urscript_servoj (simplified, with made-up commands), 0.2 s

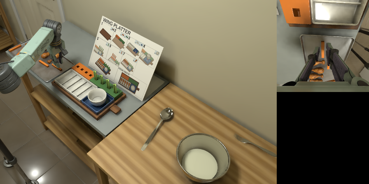R joints 93 107 -79 119 -62 87 115, 574 -170 67, -1 15 -99, -100 -4 0, 20. Torso joints 603. Base. Camera 28 -1244 1035, 51 45 -74, 66 -75 0
servoj([1.6288, 1.8713, -1.3874, 2.0791, -1.0825, 1.5155, 2.0113])
rq_move(212)
set_torso([0.603])
set_base([0.000, 0.000, 0.0000])

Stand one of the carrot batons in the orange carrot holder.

servoj([1.6281, 1.8558, -1.3807, 2.0850, -1.0869, 1.5196, 2.0194])
